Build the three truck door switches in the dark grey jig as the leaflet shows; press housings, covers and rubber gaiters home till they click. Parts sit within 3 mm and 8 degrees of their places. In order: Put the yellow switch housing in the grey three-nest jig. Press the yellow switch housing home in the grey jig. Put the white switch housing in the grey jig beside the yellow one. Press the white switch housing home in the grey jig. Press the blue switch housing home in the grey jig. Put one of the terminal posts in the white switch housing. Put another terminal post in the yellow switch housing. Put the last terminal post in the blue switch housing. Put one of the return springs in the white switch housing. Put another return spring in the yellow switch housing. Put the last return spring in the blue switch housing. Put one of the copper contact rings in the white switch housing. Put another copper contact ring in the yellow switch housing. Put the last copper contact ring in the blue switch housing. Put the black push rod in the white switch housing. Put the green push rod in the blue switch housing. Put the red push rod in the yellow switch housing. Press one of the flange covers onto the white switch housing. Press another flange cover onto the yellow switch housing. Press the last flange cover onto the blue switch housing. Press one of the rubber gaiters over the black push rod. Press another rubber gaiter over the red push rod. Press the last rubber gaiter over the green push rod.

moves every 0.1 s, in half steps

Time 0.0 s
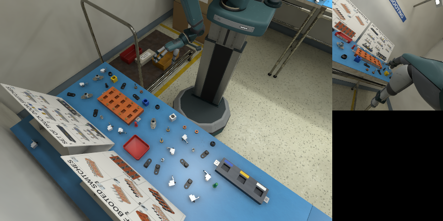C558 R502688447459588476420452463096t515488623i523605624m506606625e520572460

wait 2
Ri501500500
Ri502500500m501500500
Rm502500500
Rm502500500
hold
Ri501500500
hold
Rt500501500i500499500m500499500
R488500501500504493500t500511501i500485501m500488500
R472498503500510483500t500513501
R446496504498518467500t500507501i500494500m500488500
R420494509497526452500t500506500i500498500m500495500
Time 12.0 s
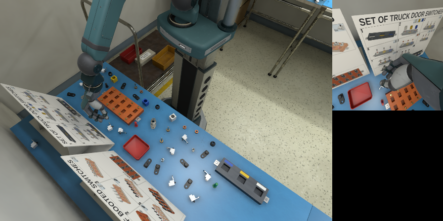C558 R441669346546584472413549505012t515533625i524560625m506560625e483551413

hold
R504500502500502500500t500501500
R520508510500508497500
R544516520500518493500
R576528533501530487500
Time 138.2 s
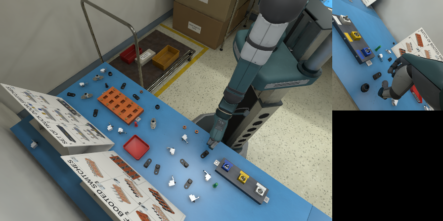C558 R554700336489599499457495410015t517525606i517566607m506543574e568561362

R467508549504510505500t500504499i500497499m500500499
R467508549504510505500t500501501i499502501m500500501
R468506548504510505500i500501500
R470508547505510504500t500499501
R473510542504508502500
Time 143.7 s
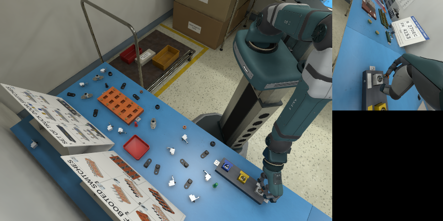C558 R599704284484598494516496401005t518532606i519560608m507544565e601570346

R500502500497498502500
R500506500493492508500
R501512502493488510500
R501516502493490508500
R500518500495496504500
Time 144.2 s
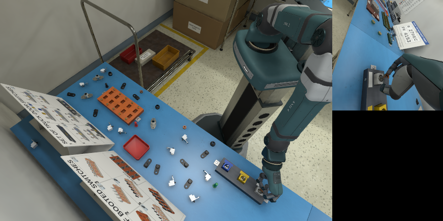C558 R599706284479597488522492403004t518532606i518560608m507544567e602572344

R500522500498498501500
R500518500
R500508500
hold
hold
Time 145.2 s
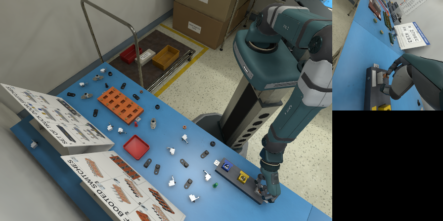C558 R599709284479597487523492403005t518532607i518561609m507544568e601575343

Rt500494499i500505499
Rt499493501i499507499m500500503
Rt500498500i500505499m500500505
Ri500502500m500500506
R500496500
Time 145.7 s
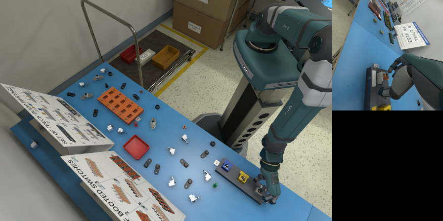C558 R599709284479597487523492403014t518526607i517568608m507543571e601575343

R500482500t500501500
R498464504m500500501
R483458517499506498500
R465462538500512497500
R440476564501520494500
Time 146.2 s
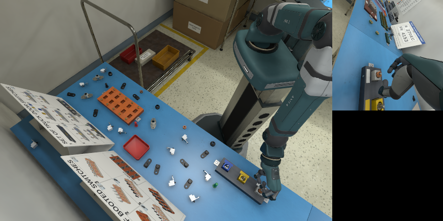C558 R596701288479597487519491402013t518527606i518567608m507543574e600568347

R421488582502528493500
R411498592503534490500
R408502594501536492500
R406504595501538492500
R405502597501540492500
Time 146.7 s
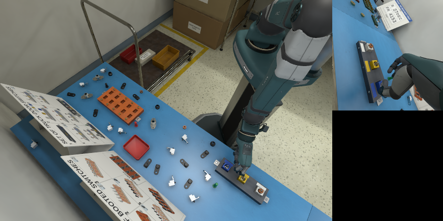C558 R574700311485599494488492401013t518527606i518567608m507543574e585563353

R403502598501540492500
R404502599500542493500
R406504598500544493500
R403504598500546493500
R403504601497548492500
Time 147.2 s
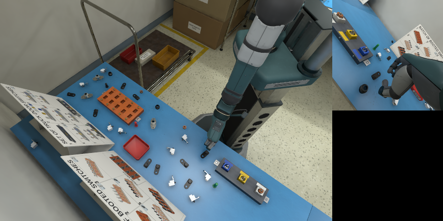C558 R550701337491600498450494414013t518527606i518567608m507543574e565562363

R404504599497548492500
R407508597498548494500
R414516590498544494500
R438526565498530497500
R462532540499518498500
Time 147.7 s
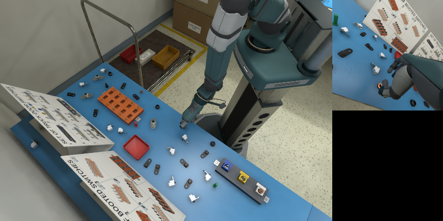C558 R530705359497600497421496439013t518527606i518567608m507543574e547565377

R481522519
hold
hold
R500500503
hold
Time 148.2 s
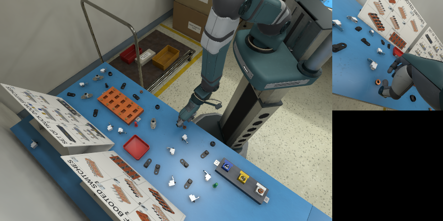C558 R528707361497600498419496442013t518527606i518567608m507543574e544568378

hold
R500516500500500500500
R498532501
R498542501
R500544500
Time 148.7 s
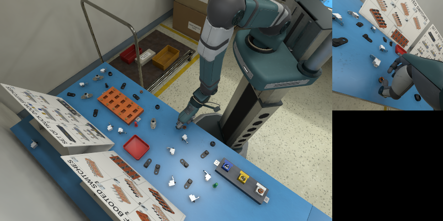C558 R527714361497600498418496442013t518527606i518567608m507543574e542574376

R501540502
R500532500
R500520500
hold
hold
hold
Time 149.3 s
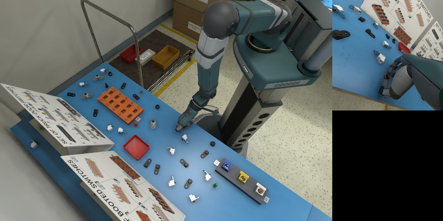C558 R527720361497600498419496442013t517527606i518567608m507543574e540581374

Rt500504501i500495500
hold
Rt500504500i500495500
Ri500495500
Rt500502500i500495500
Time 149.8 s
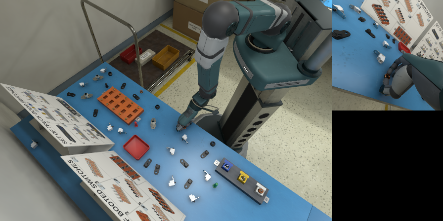C558 R527720361497600498418496442006t517531606i518561608m507543574e540581375

Rt500498500i501495500
Rt500499500i500499499
Rt500502499i500498498m500500498
R501492502m500500497
R500474500t501503499i501497499m500500497
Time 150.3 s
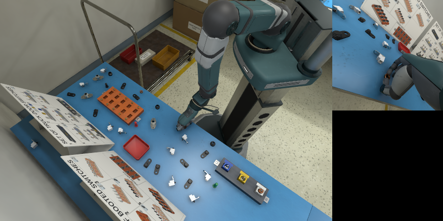C558 R527719361497600498419496442005t517532606i518559607m507544571e540581375

R500458500t501503499m500500497
R500448500m500500497
R507446492500496500500i500496499m500500497
R519448479500492500500m500500497
R541460455500482500500
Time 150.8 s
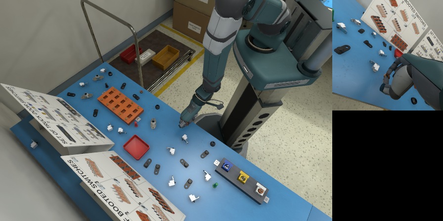C558 R530705358497600497421496439004t518533606i518560608m507544567e546567376

R564474428500472500500m500500497
R578486411502466499500
R582490406499466498500
R587490405499466498500
R588492404499466498500
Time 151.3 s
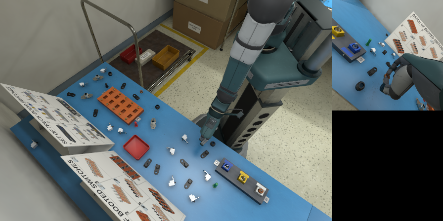C558 R551702335498600497443497418004t518533606i518560608m507544564e563562364

R589492401500466500500
R589492401500468500500
R590490402499470498500
R590490402499470498500
R586496408499474498500
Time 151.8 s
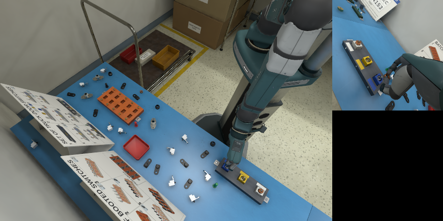C558 R573699310499600497469497405004t518533606i518560608m507544564e582561355

R581502411499476498500
R565512430499482498500
R541524458497490500500
R521526482497494500500
R508512494500498500500
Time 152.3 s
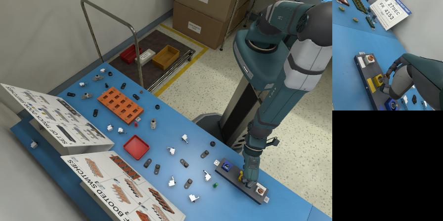C558 R585704297499600496481496402004t518533606i518560608m507544564e591567349

hold
hold
hold
R499512498
R499522498
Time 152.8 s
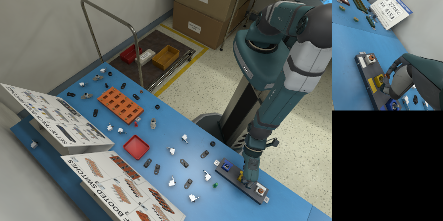C558 R585706297500600497480497402004t518533606i518560608m507544564e591568348

R499528498
R500526500
hold
R500504500
hold
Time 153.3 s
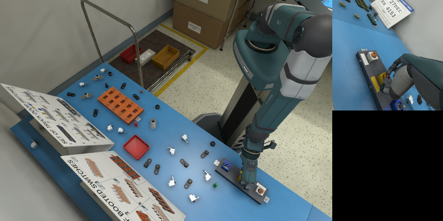C558 R585710297500600497480497402004t518533606i518560608m507544564e590572346

hold
Rt499501499m500501500
Ri500499500m500501500
Rt500499500i500501500m500499500
Rt501496500i500503500m500499500
Rt500494500i499505499
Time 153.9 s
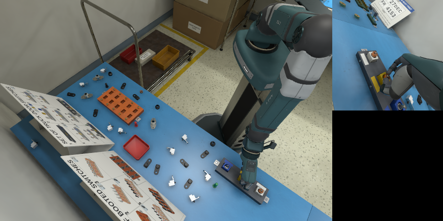C558 R585710297500600497480497402006t518531606i518562609m507543564e590572346

Rt499493501i499507499m500500504
Rt499498500i499504499m500500506
Ri500502500m500500506
R501496502m500500506
R501482502
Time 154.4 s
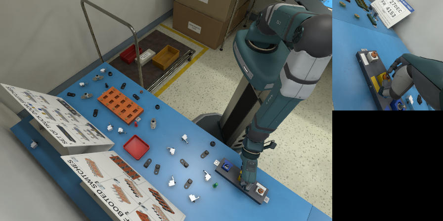C558 R585710297500600497480497402013t517527606i517567608m507543571e590572346

R496464505499502498500
R478458521499508498500
R456464545499514498500
R433476568499522498500
R418488587499530496500
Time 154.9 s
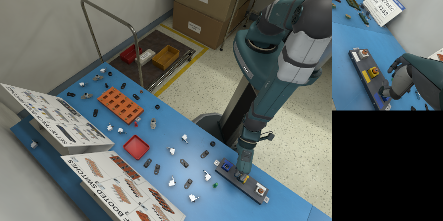C558 R576701305500600495471496405013t517527606i517567608m507543574e586563352

R407496597499534496500
R405500597499536498500
R405502597499538498500
R404504599499540498500
R404504599499540498500
